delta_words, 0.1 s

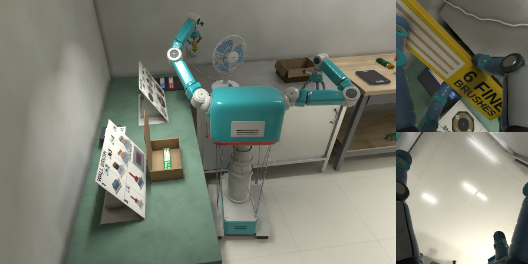R 733 910 1632, 0 100 2, 100 0 -1, 126, tips 0 -73 123, 94 0 110, 0 72 123, -94 0 110. L -46 696 1991, -3 86 51, 100 -1 7, 35, tips 0 24 122, 75 0 122, 0 -24 122, -82 0 118. Base. Camera 1045, -1 60 80, 100 2 0

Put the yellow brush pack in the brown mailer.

R left 1t500500500i503500497m500500500r498500498 L left 1 up 1 near 2 tipaway 0 close 15t500490497i500500500m500513495r504500502 B483497545
